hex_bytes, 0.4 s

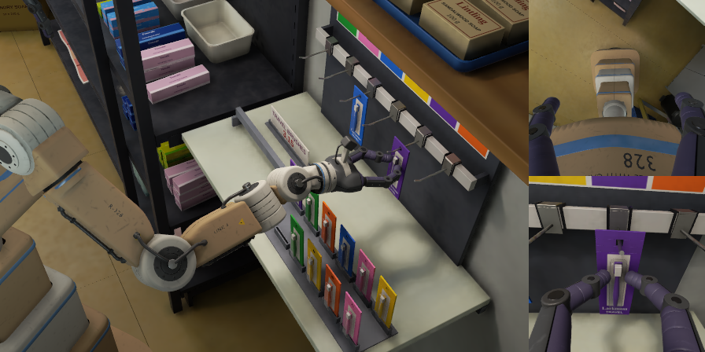R 260 899 874, 88 20 42, 43 -1 -90, 15, tips 0 -15 146, 0 16 147. L -471 687 1048, 0 100 0, 89 0 -45, 126, tips 0 75 146, 0 -74 147. Base. Camera 1124, 1 73 68, 100 -1 0

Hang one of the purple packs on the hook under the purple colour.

81C7F48DB800800800FF0800800800800800800805801801800800800000800800800800800800800800800
